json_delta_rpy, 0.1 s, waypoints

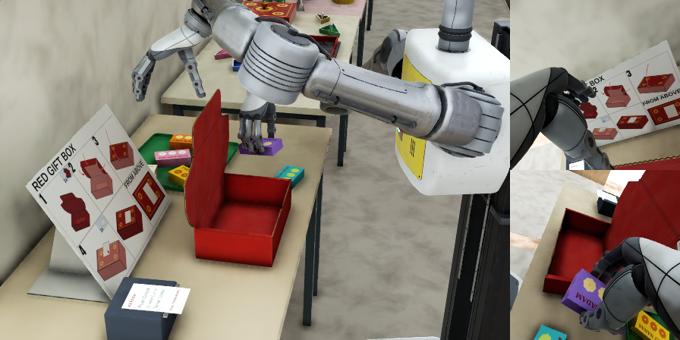R 417 -248 152, -17 6 -98, 56 83 -4, 49, tips 13 18 134, 25 83 135, 6 83 135, -11 83 132. L 630 -21 384, 0 0 -100, -100 0 0, 104, tips 9 10 133, 25 -112 135, 6 -113 135, -11 -113 131. Base. Camera 533 1316 895, -5 -88 -46, -100 6 0

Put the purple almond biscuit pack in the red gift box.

{"right": {"position": {"x": 5.9, "y": 26.7, "z": -4.5}, "rotation": {"roll": 0.3, "pitch": -1.7, "yaw": 4.0}, "grip": 0.34, "thumb": {"thumb_x": -0.5, "thumb_y": 13.0, "thumb_z": -2.0}, "index": {"index_x": -0.6, "index_y": -7.5, "index_z": -1.0}, "middle": {"middle_x": 0.0, "middle_y": -3.2, "middle_z": -1.0}, "ring": {"ring_x": 0.1, "ring_y": -2.1, "ring_z": -0.2}}, "left": {"position": {"x": -0.2, "y": -0.9, "z": -0.1}, "rotation": {"roll": -0.1, "pitch": -0.1, "yaw": 0.0}}, "base": {"forward": 0.0, "left": -0.5, "turn_left": 0.0}}
